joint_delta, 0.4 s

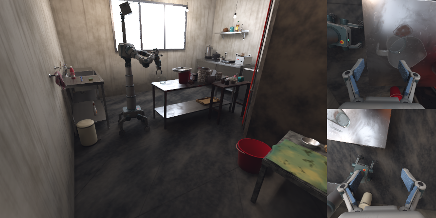R joints 43 53 -33 125 66 -105 31, 435 -261 1167, 24 9 -97, 35 -94 1, 96. L joints 75 23 -103 71 -98 68 -28, 549 126 955, 1 0 -100, 98 18 1, 85. Torso joints 558. Base. Camera -239 -2654 1537, 27 87 -40, 95 -30 0

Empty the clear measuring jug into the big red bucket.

R500500500500500500500500 L469478495450492473480500 B500500500
